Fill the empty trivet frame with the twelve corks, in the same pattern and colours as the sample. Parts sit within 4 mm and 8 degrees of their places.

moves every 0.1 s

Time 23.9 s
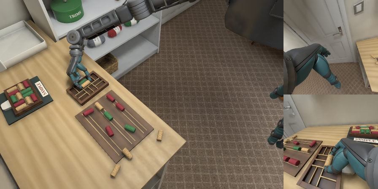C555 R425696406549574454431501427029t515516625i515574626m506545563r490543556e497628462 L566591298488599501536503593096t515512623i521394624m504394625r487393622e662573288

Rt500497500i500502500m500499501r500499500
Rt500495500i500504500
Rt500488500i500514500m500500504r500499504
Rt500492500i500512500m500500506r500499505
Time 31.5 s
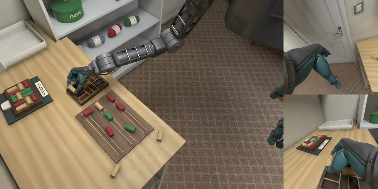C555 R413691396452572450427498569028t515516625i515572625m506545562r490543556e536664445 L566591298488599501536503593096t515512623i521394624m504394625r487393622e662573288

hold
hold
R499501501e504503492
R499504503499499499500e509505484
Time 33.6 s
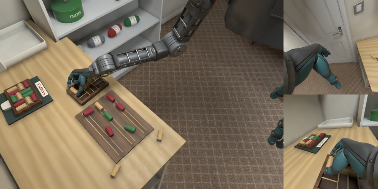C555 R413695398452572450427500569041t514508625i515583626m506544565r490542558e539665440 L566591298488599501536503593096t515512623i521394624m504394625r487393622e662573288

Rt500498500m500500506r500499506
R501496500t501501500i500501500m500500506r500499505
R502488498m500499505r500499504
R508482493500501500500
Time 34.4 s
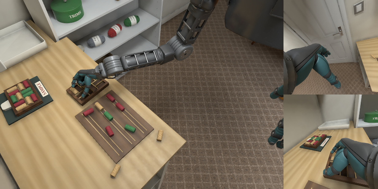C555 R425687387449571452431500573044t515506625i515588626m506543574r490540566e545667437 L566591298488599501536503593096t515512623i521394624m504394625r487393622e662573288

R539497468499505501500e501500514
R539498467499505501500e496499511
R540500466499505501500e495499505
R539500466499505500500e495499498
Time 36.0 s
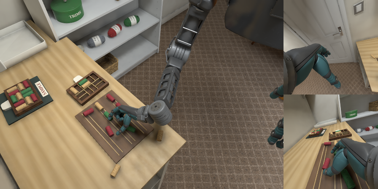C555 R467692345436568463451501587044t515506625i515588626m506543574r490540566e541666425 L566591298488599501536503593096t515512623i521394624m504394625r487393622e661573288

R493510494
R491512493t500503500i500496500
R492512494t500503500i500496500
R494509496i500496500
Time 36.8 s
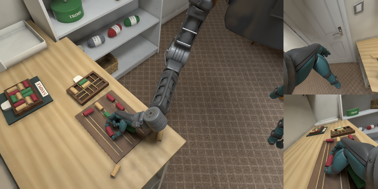C555 R463698342436568463451501587032t515513625i515576626m506543574r490540566e540665421 L566591298488599501536503593096t515512623i521394624m504394625r487393622e662573288

Rt500504500i500494500
Rt500504500i500494500
R500499500t501502499i501497499
R499491501t501507499i501493498m500500498r500500498
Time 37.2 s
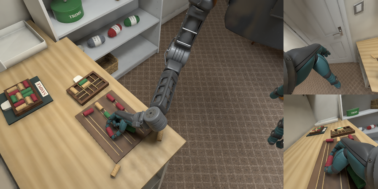C555 R463697342436568463451501587029t515514625i515573626m506543574r490540566e540665421 L566591298488599501536503593096t515512623i521394624m504394625r487393622e662573288

R496483505t501511499i501490498m500500497r500500497
R488478516501499500500m500500497r500500497
R479479527501497499500t501511499i501490499m500500497r500500497e487499527
R472484536501495499500i501489498m500500497r500500497e484498536
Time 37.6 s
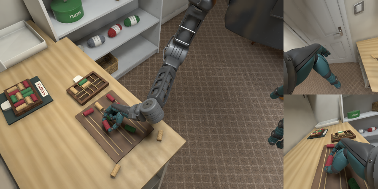C555 R458689348437568462449501586027t515515624i515572625m506543571r490540563e537665427 L566591298488599501536503593096t515512623i521394624m504394625r487393622e662573288

R469489540501494499500m500500497r500500497e485496540
R469494541501494499500e487495540
R468496541501495499500t500510499m500500497r500501497e490494537
R468497541501495499500e500496530
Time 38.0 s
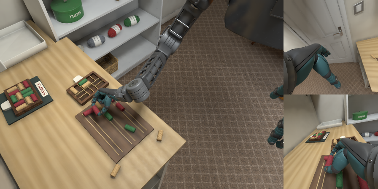C555 R446686365442570458442500581027t515515625i515572625m506543567r490541559e532663443 L566591298488599501536503593096t515512623i521394624m504394625r487393622e662573288

R468498541501494499500m500500497r500501498e501495529
R468500541501494499500e503496525
R467500541502495500500m500501498r500501498e503496522
R468501541502495500500e498493524
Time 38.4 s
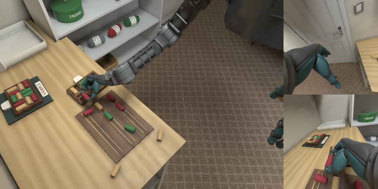C555 R432685383446571455435499576028t515515625i515572625m506544564r490542557e533661454 L566591298487599501536503593096t515512623i521394624m504394625r487393622e662573288

R469503540501494499500e498493521
R473504534501494499500e512505500
R479506526501495499500e528518469
R485509519501496499500e537524440
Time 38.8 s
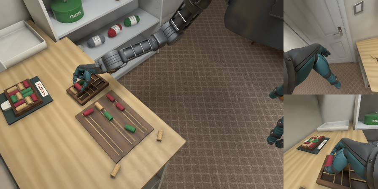C555 R421687397451572451429499570028t515515625i515572625m506544564r490542556e538663454 L566591298487599501536503593096t515512623i521394624m504394625r487393622e662573288

R490513513e529517442
R495515507501499500500e518508459
R498510503e508503478
R499504500500500500500e503501491
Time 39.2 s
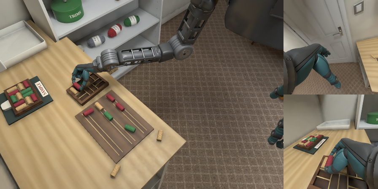C555 R418692402453573451427499568028t515515625i515572625m506544564r490542556e546667436 L566591298488599501536503593096t515512623i521394624m504394625r487393622e662573288

Re501500498
hold
hold
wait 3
R501500499
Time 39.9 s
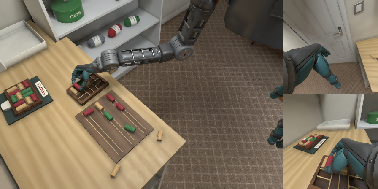C555 R418692402452573451427499568028t515515625i515572625m506544564r490542556e546667436 L566591298488599501536503593096t515512623i521394624m504394625r487393622e662573288

hold
R500500500
hold
R496497502500500501500e504500479
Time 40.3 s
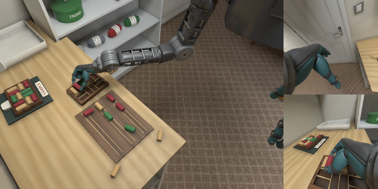C555 R418692401452573451427499568028t515515625i515572625m506544564r490542556e546667436 L566591298488599501536503593096t515512623i521394624m504394625r487393622e662573288

R496499503500499501500e512498441
R501506499500498499500e514494433
R504508497500499499500e509494461
R502503501
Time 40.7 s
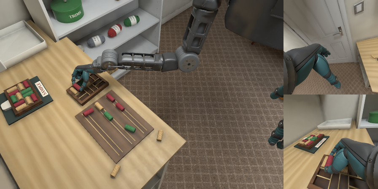C555 R418693401453573450426499567028t515515625i515572625m506544564r490542556e550666415 L566591298488599501536504593096t515512623i521394624m504394625r487393622e662573288

hold
hold
hold
hold
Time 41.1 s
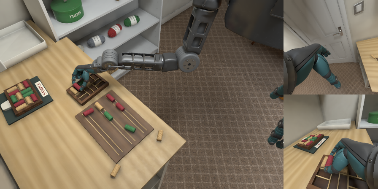C555 R418693402453573450426498568028t515515625i515572625m506544564r490542556e550666415 L566591298488599501536503593096t515512623i521394624m504394625r487393622e662573288

hold
hold
R500500501t499511498m500501499r500501500e499501504
Re499501505
hold
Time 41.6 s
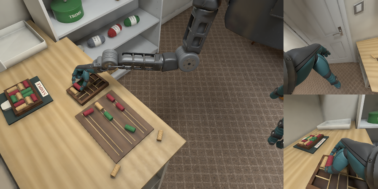C555 R418693403453573450426498568028t514515624i515572625m506545563r490543556e550666416 L566591298488599501536503593096t515512623i521394624m504394625r487393622e662573288

hold
hold
Rt502510499
hold
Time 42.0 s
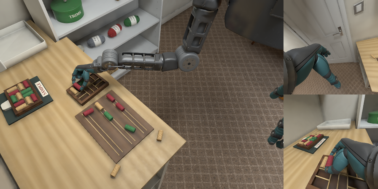C555 R418693402453573450426498568028t514515624i515572625m506545563r490543556e550666416 L566591298488599501536503593096t515512623i521394624m504394625r487393622e662573288

hold
hold
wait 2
R500503500500501500500e499501503
R499506501e499502506
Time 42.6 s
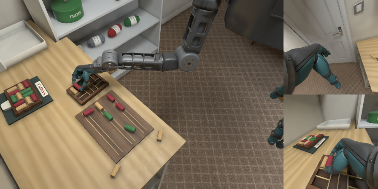C555 R418694402453573451427499568029t514515624i515572625m506545563r490543556e550666417 L566591298488599501536503593096t515512623i521394624m504394625r487393622e662573288

R499507502500501500500e499502508
R500505502e499501508
Re499501506
R500501500
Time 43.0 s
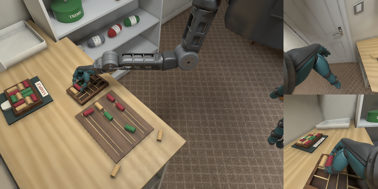C555 R418696403452573451427499569029t514515624i515572625m506545563r490543556e549667420 L566591298488599501536503593096t515512623i521394624m504394625r487393622e662573288

hold
hold
Rt500506499i501495499
Rt500501500i500499500e499501506
Rt500498500i500502500
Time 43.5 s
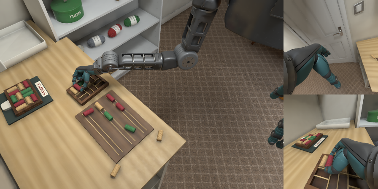C555 R418696403452573451427499569029t514515624i515572625m506545563r490543556e549667421 L566591298488599501536503593096t515512623i521394624m504394625r487393622e662573288

Rt500496500i500504500
Rt500490500i500513500m500499503r500499502
Rt501490500i500514500m500499506r500499505
Rt501496500i500509500r500499505
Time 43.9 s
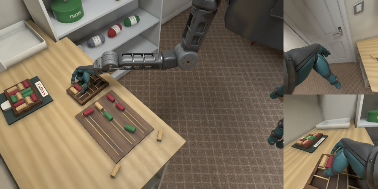C555 R418696403452573451427499569046t515505624i515586626m506544567r490542559e549667421 L566591298488599501536503593096t515512623i521394624m504394625r487393622e662573288

Rm500500506r500499505
R501494499500500501500m500500505r500499505e500501505
R501484498500500503500m500499505r500499504e502502512
R503477496503500506500r500499503e503502514
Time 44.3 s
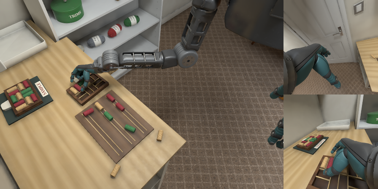C555 R418691402450572451427496569045t515506624i515587626m506544573r490541565e550667424 L566591298488599501536503593096t515512623i521394624m504394625r487393622e662573288

R504476493509499508500e506502512
R507479490513499510500e507502512
R509482488515499512500e506502517
R511483487515497513500e505502522
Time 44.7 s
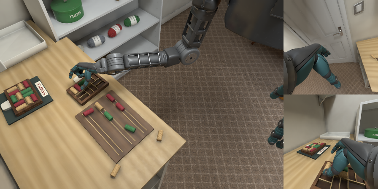C555 R421683398440572464429472564044t515506624i515587626m506543574r490540566e552668429 L566591298488599501536503593096t515512623i521394624m504394625r487393622e662573288

R512484487513496513500e504501526
R513485486511494513500e502499530
R515486485510492514500e500498534
R517488484509491514500e497496538
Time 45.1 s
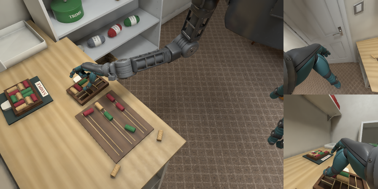C555 R426676392430564470431448551044t515506624i515587626m506543574r490540566e553668442 L566591298488599501536503593096t515512623i521394624m504394625r487393622e662573288

R519489484507489514500e494493541
R519490484506487513500e495492537
R519491484505485511500
R519492483503484510500
